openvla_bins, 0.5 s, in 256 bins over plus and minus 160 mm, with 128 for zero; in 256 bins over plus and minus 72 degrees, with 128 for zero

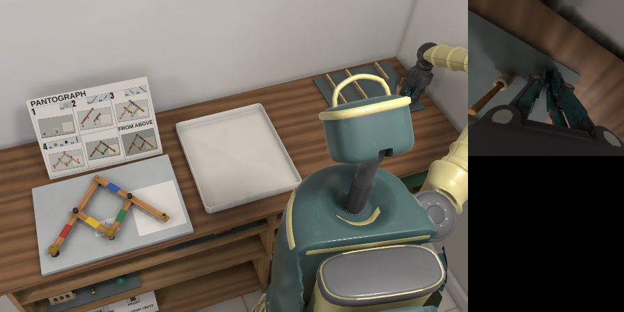R 735 -241 2088, -1 63 78, 53 67 -53, 14. Base. Camera 1497, 1 -63 -78

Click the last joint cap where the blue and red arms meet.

126 118 113 128 128 128 20 128 128 128
